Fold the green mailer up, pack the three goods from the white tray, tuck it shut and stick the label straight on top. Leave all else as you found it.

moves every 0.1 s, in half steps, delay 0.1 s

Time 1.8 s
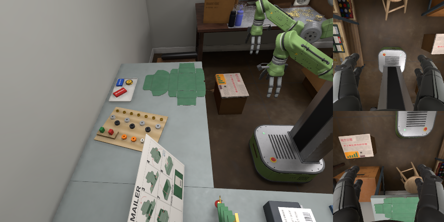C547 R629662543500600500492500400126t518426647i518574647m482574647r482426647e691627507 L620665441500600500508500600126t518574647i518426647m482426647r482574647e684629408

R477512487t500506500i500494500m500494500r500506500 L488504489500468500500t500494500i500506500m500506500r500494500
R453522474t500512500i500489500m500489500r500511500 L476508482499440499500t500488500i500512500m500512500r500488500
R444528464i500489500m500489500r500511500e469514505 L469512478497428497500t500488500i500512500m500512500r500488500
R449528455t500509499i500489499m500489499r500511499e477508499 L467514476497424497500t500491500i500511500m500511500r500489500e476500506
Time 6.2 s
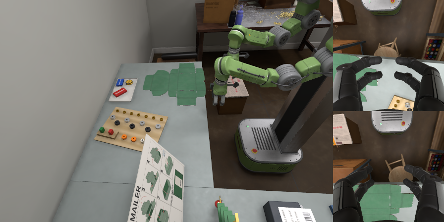C547 R576677495500600500493500400070t518457645i518543645m482543645r482457645e643634522 L547681440501599514493514401026t518521631i518479631m482479631r482521631e618639431

R501500501 B557465500
B556465501
B555467501
B552468501
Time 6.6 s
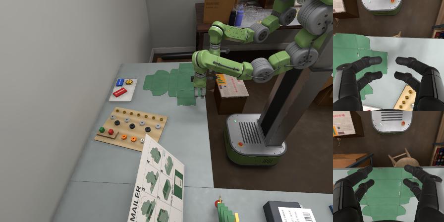C547 R552677512500600500493500400070t518457645i518543645m482543645r482457645e620634538 L524681456501599514493514401026t518521631i518479631m482479631r482521631e595639447

B549470500
B545473500
B540476500
B534479501
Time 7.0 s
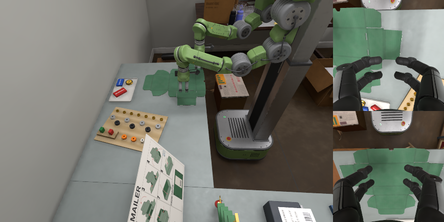C547 R533677526500600500493500400070t518457645i518543645m482543645r482457645e601634552 L504681470501599514493514401026t518521631i518479631m482479631r482521631e576639461

B527483501
B520487500
B513492500
B506497500
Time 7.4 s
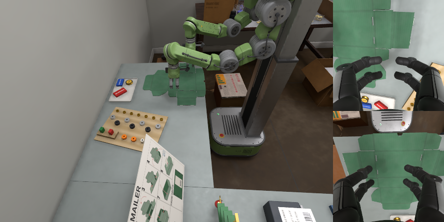C547 R522677533500600500493500400070t518457645i518543645m482543645r482457645e593634558 L494681478501599514493514401026t518521631i518479631m482479631r482521631e568639467

hold
hold
R504542490 L495538506
R502588486 L483580517
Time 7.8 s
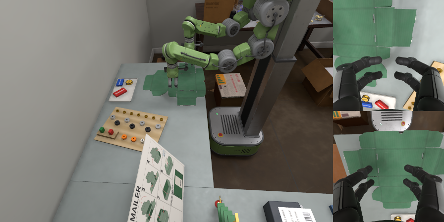C547 R522677533500600500493500400070t518457645i518543645m482543645r482457645e592636558 L493681478500599514493514401026t518521631i518479631m482479631r482521631e567640467

R499606483 L479598521
R499602483 L480594520
R505588486499502501500 L490588515
R508572491 L498578511
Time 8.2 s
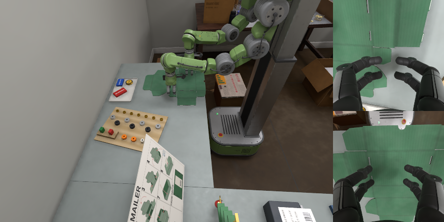C547 R522700529501600500493500400070t518457645i518543645m482543645r482457645e593645558 L489702482502599514493514401026t518521631i518479631m482479631r482521631e565646469

R507556495 L502548507
R504544498
R500526500
Rr500502501
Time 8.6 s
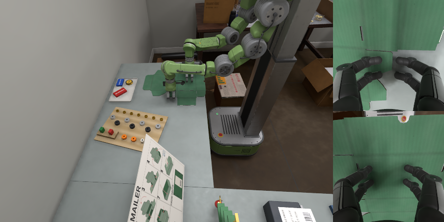C547 R522708528499600500492500400070t518456645i518542645m482542645r482455645e593648558 L489710483501599514493514401026t518521631i518479631m482479631r482521631e565647469

R504524504501500499500
Rt500501500r500503501
hold
Rm500502501
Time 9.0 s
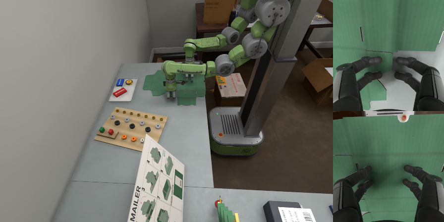C547 R522708528499600500492500400070t518456645i518542644m482542645r482455645e593648558 L489710483501599514493514401026t518521631i518479631m482479631r482521631e565647469

Ri500502502r500504501
Rt500502500 L497500500
L494502500
Rm500502501r500505501
Ri500502502r500505502
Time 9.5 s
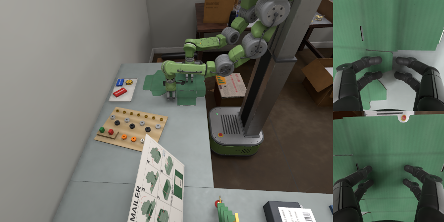C547 R522708528499600500492499400070t518457645i518543645m482542645r482456645e593648558 L488710483501599514493514401026t518521631i518479631m482479631r482521631e564647469

Rt500502501 L500500500
R503524503m500502501
Rr500505502 L500498500
Rt500501500 L499494499
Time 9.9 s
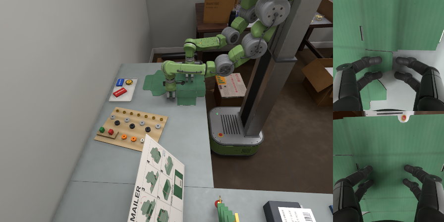C547 R522708528499600500492500400069t518457646i518543645m482542645r482456645e593648558 L489710483501599514493514401026t518521631i518479631m482479631r482521631e565647469

Rm500503501r500506502 L499502499
Ri500503502 L499518501
Rr500506501 L500522506
Rt500499500 L499512510
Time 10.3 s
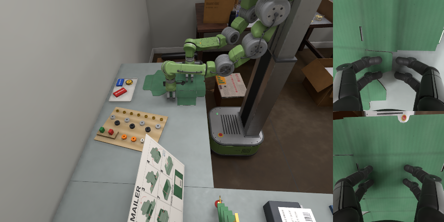C547 R522708528499600500492500400068t518458646i518542645m482542646r482456646e593648558 L489712483501599514493514401026t518521631i518479631m482479631r482521631e565647469

Rr500507501 L499506513
Rm500503500 L501504514
R503526503r500507501 L501500511
Ri500503501 L500494506
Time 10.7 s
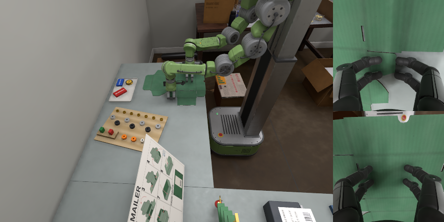C547 R522708528499600500492500400069t518457646i518543645m482543646r482456646e593648558 L489712485500599514493514401027t518522631i518479631m482479631r482522631e565647470

Rm500503500 L500490506t500498500r500499499
L500488506
L500486506t500497499r500498499
Rr500508501 L499482507
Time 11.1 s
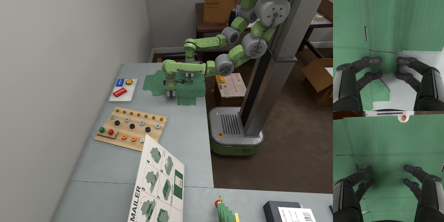C547 R522708528499600500492500400069t518457646i518543645m482543646r482456645e593648558 L489710486500599514493514401028t518523632i518479631m482479631r482523631e565647470

Ri500504502m500502500 L499480510t500496498r500497499
Ri500504501r500508500 L501476514
L500474518t500495498
Rr500509500 L500476524t500495498r500497499
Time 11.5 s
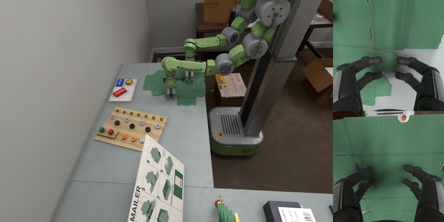C547 R522708528499600500492500400069t518457646i518543645m482544645r482456645e593648558 L489705487500599514493514401028t518523631i518479631m482479631r482522631e565646471

L502476531t500495498r500497499
L502480537t500495498r500497499
Rm500501500 L504486541
Ri500504502 L503492542
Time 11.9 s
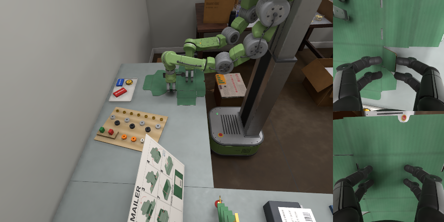C547 R522708528499600500492500400069t518457645i518543645m482544645r482456645e593648558 L489699493500599514493514401025t518520629i518479631m482479631r482519629e564645473

Rt500499500r500509501 L503498542r500501502
Ri500504502 L502504540t500499502
Rr500509501 L502514534t500501502r500503503
Rm500499500 L501526523t500502503r500505503
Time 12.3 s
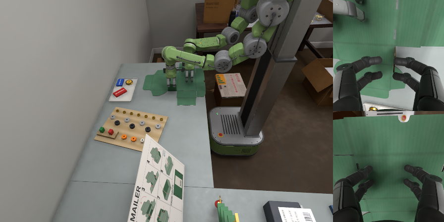C547 R522708528499600500492500400070t518457645i518543645m482544645r482457645e593648558 L490697501500599514493514401021t518517628i518479631m482479631r482517628e564644476

Rr500509501 L501536517t500504504r500506504
L503540518t500506505r500507505
L499526523r500502501
L501524520t500502501r500500499
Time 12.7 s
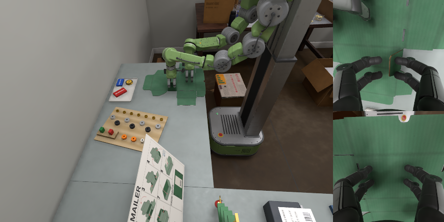C547 R522708528499600500492500400071t518457645i518543645m482544645r482457645e593648558 L490703506501599514493514401025t518520632i518479631m482479631r482522632e564645478

L500520518
L500520516t500501500
Ri500503502 L499514510t500501499
L499508504t500500499
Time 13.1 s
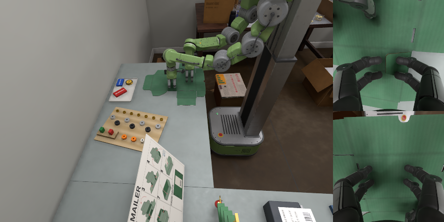C547 R522708528499600500492500400071t518457645i518543645m482544645r482457645e593648558 L491707510501599514493514401027t518522632i518479631m482479631r482521631e563646479

Lt500500499
Rr500510501 Lt500499499
hold
Lt500499499
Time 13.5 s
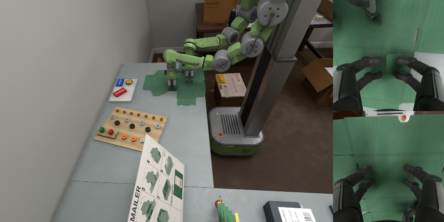C547 R522708528499600500492500400071t518457645i518543645m482544645r482457645e593648558 L491708510501599514493514401027t518522631i518479631m482479631r482521631e563646479

L499502499t500499500
L497504497
hold
hold
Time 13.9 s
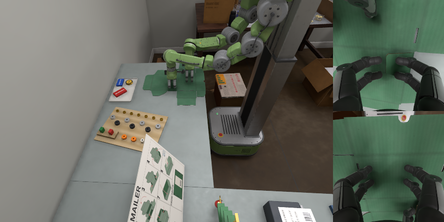C547 R522708528499600500492500400071t518457645i518543645m482544645r482457645e593648558 L491708510501599514493514401026t518521630i518479631m482479631r482521630e563646479

hold
L497468482
L498436463
L511430448
L529444440
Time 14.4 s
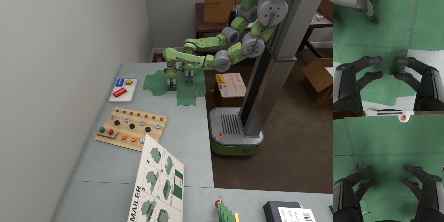C547 R522708528499600500492500400071t518457645i518543645m482544645r482457645e593648558 L491699505500599514493514401026t518521631i518479631m482479631r482521631e565645476

L558476444
L582506453
L595520456
L595522456
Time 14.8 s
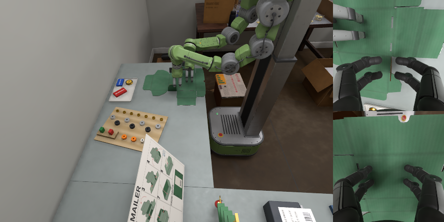C547 R522708528499600500492500400070t518457645i518543645m482544645r482457645e593648558 L505695494500599515493515401026t518521631i518479631m482479631r482521631e581650470

L595522456
L597522457
L597524457
Ri500503501r500511500 L591528461
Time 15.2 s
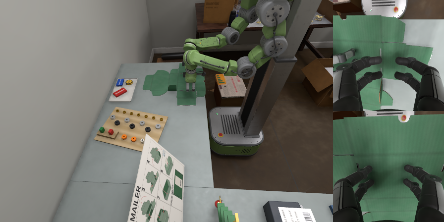C547 R522708528499600500492500400070t518457645i518543645m482544645r482457645e593648558 L526699484500599514493514401026t518521631i518479631m482479631r482521631e603653467

L569546470
L544560483
Ri500502502 L521556495
Rm500499500 L506540502
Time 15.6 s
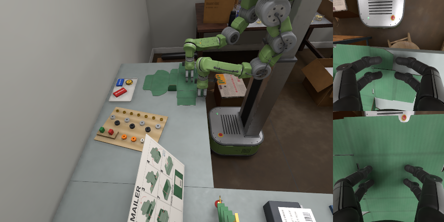C547 R522708528499600500492500400071t518457645i518544645m482544645r482457645e593648558 L539709479500599514493514401026t518521631i518479631m482479631r482521631e615654466

L498520509
L498506511
Rt500501500 L499506513
L499504513t500501501
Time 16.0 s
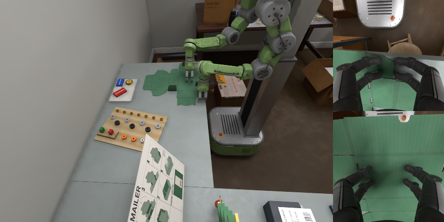C547 R522708528499600500492500400071t518457645i518543645m482543645r482457645e593648558 L539712481500599514493514401025t518520630i518479631m482479631r482521630e615654466

L501498508
L499492504t500501501
Ri500502502r500511501 L497490503
L497486503r500496500
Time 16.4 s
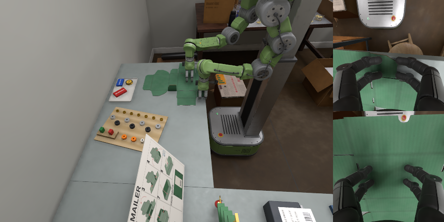C547 R522708528499600500492500400070t518457645i518543645m482543645r482457645e593648558 L540711482500599514493514401026t518521631i518479631m482479631r482524631e615654465

L499484504
L498482506r500495499
L498478509r500494498
L498476514r500493497
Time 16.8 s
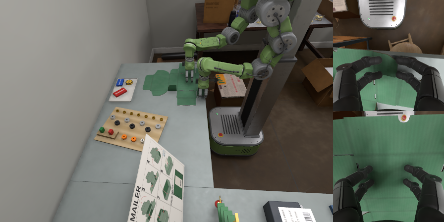C547 R522708528499600500492500400069t518457645i518543645m482543645r482457645e593648558 L540707483500599514493514401026t518522631i518479631m482479631r482525633e615653465

L498474520r500492497
L499474526r500491496
L501476533t500499500r500490496
L501482538
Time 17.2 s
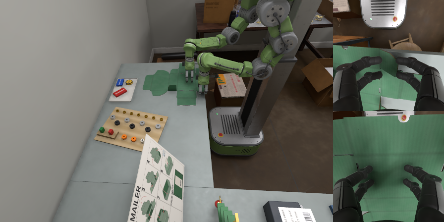C547 R522708528499600500492500400069t518457645i518543645m482543645r482456645e593648558 L540701486500599514493514401026t518522631i518479631m482479631r482524631e614652465

L501488541r500491498e489494498
L500494543e489496498
L500500543r500498503e487500499
Rr500511500 L499506537r500501504e490504499
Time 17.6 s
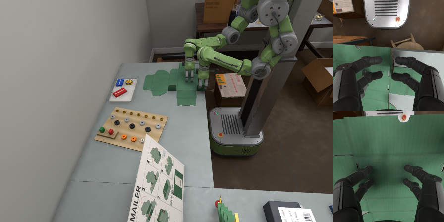C547 R522708528499600500492500400070t518457645i518543645m482543645r482457645e593647558 L541698495500599514493514401025t518521631i518479631m482479631r482514626e612652464

L500518527r500504505
L500528518r500507505
L498532517r500510506
L497526521r500507503
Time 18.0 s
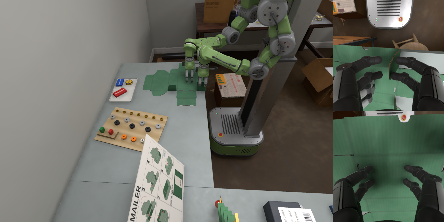C547 R522708528499600500492500400070t518457645i518544645m482543645r482457645e593648558 L541701500500599514493514401025t518521631i518479631m482479631r482517631e611653464

L499524523r500505502
L501524520r500503501
L498520517r500502500
L499518513
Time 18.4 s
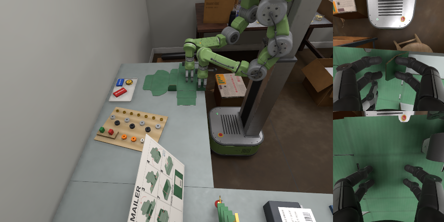C547 R522708528499600500492500400070t518457645i518544645m482543645r482457645e593648558 L541706505501599514493514401025t518521631i518479631m482479631r482523632e610654464

L499512507r500500499
hold
Ri500501501r500510500 L497502500r500499499
Lr500498499
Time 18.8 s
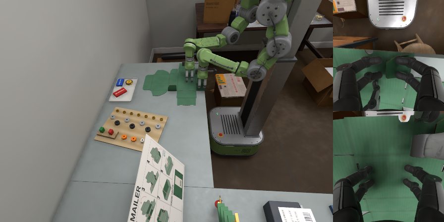C547 R522708528499600500492500400070t518457645i518544645m482543645r482457645e593648558 L542708506500599514493514401025t518521631i518479631m482479631r482523631e610655464

L497496497
Rt500499500 L496470483
L494444468
Ri500501502 L487434451
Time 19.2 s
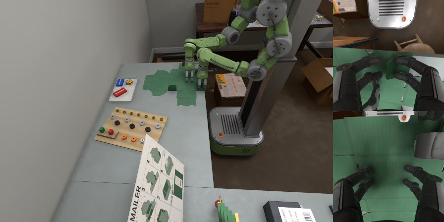C547 R522708528499600500492500400070t518457645i518543645m482543645r482457645e593648558 L541703504500599514493514401025t518521631i518479631m482479631r482522631e610653464

Rr500510501 L479442439
L463470430
Ri500501502 L449500425
L440516423
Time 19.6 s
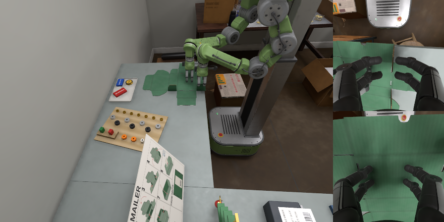C547 R522708528499600500492500400070t518457645i518543645m482543645r482457645e593648558 L536694490500599515493515401025t518521631i518479631m482479631r482522631e607651466

L439522421
L440522423
L439522424
L439524424
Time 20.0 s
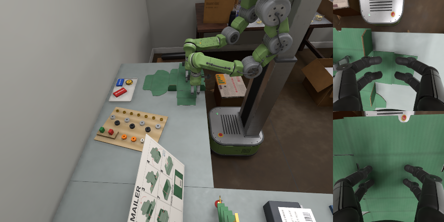C547 R522708528499600500492500400070t518457645i518543645m482543645r482457645e593648558 L524698474501599515493515401025t518521631i518479631m482479631r482522631e597651466

Ri500501502 L442528427
L454544446
L470558468
Ri500501502 L487554488
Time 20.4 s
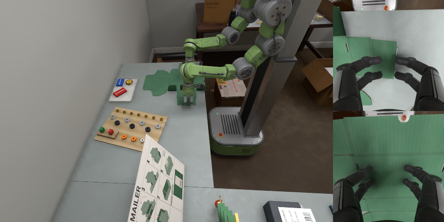C547 R522708528499600500492500400070t518457645i518543645m482543645r482457645e593648558 L513706461501599515493515401025t518521631i518479631m482479631r482522631e587652464

L496538502
L499522510
L498508514
L501506517
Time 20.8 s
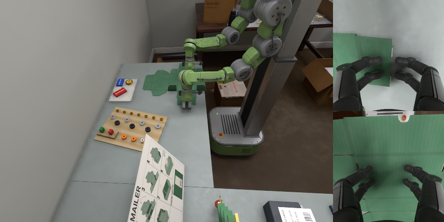C547 R522708528499600500492500400070t518457645i518543645m482543645r482457645e593647558 L512712461500599514493514401025t518520630i518479631m482479631r482521630e588653464

L502504515t500501501
L499498510r500500501
L499494507
L500488506
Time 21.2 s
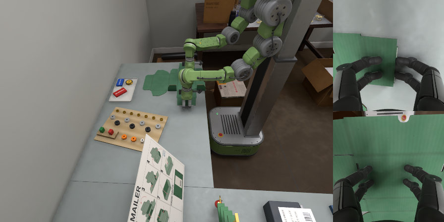C547 R522708528499600500492500400070t518457645i518543645m482543645r482456645e593648558 L513712463501599514493514401028t518523632i518479631m482479631r482521631e588653464

L500484506
L499482507
Rr500511500 L501480508t500496498
Ri500502502 L501474514
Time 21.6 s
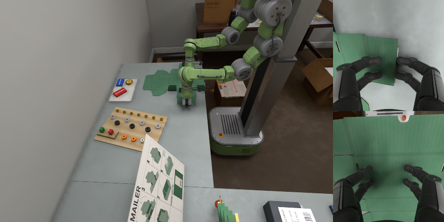C547 R522708528499600500492500400070t518457645i518543645m482543645r482456645e593647558 L513708463500599514493514401029t518524632i518479631m482479631r482521631e588652464

L500472518t500494497
L502470525t500493497
L502472531t500492497
L502476537t500491497
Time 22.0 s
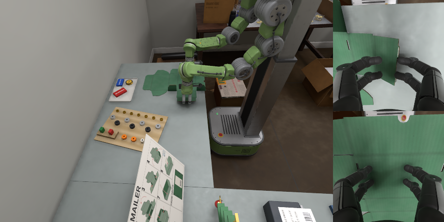C547 R522708528499600500492500400070t518457645i518542645m482543645r482457645e593647558 L513701466500599514493514401030t518525632i518479631m482479631r482521631e588651465

Rr500512500 L502480540t500491497
Ri500503502 L502492531t500492498
hold
Rr500511501
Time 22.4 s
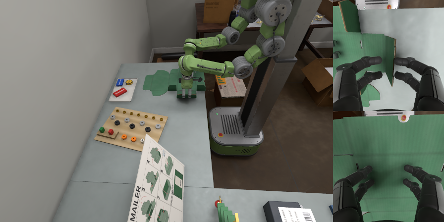C547 R522708528499600499492499400070t518457645i518543645m482543645r482457645e593648558 L513697472500599513493513401021t518516627i518479631m482479631r482521631e588650466

Lt500500503
Lt500502504
Lt500503505
Lt500505506
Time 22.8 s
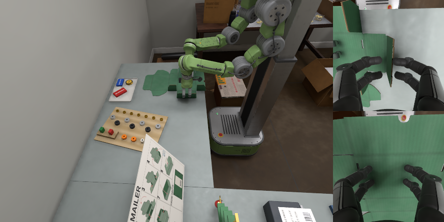C547 R522708528499600500492500400070t518457645i518543645m482543645r482457645e593647558 L513697472501599514493514401020t518516627i518479631m482479631r482521631e588650466

Lt500505506
L500508506t500501504i500503500m500503500r500497500
L501508514t500498502i500505500m500505500r500494500
Rr500510500 L501510523i500505500m500505500
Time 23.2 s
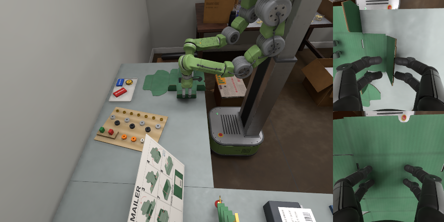C547 R522708528499600500492500400070t518457645i518543645m482543645r482457645e593647558 L513696472501599514493514401023t518519629i518480631m482480631r482520631e588650466

L501518520t500498502i500505500m500505500r500494500
L501530511i500505500m500505500r500494500
Ri500503501 L500536506t500502505i500505500m500505500r500494500
L500538503i500505500m500505500r500494500
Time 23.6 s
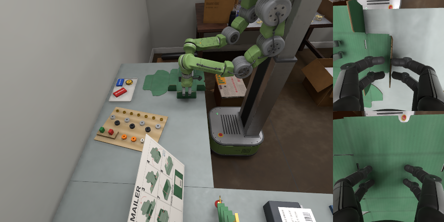C547 R522708528499600499492499400071t518457645i518543645m482543645r482458645e593648558 L513698475501599514493514401007t518509622i518486631m482486631r482513631e588650466

Ri500502501r500509501 L500534500t500506511i500505500m500505500r500494500
Lt500509509i500505500m500505500r500494500
Rr500508501 Lt500504501i500505500m500505500r500500499
Lt500497499i500502499m500502499r500497498
